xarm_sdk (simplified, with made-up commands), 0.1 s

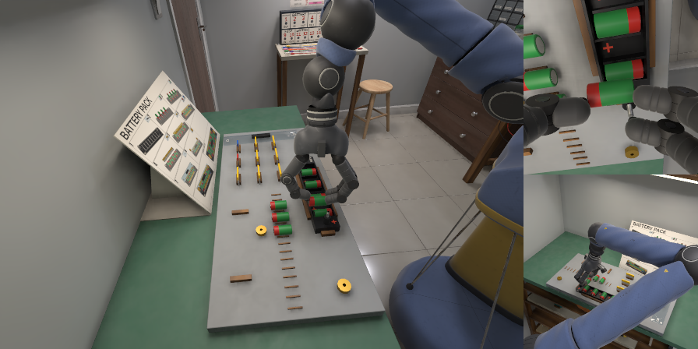R 614 -368 913, 14 23 -96, -74 67 5, 32, tips 0 -29 159, 15 27 161, -15 24 159. Base. Camera 930 -92 1332, -40 -66 -64, -83 55 -5
arm.set_servo_cartesian([614.4, -368.1, 913.1, 177.1, 15.2, -132.8])
arm.set_gripper_position(178)
arm.move_thumb(0.0, -28.8, 158.6)
arm.move_index(15.2, 27.5, 160.6)
arm.move_middle(-15.2, 23.9, 159.2)
base.move(0.0, 0.0, 0.0)

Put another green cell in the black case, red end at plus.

arm.set_servo_cartesian([591.5, -379.0, 901.5, 176.8, 14.5, -132.7])
arm.set_gripper_position(158)
arm.move_thumb(0.0, -26.5, 157.5)
arm.move_index(15.2, 23.0, 158.8)
arm.move_middle(-15.2, 23.8, 159.3)
base.move(-0.1, -0.1, 0.0)
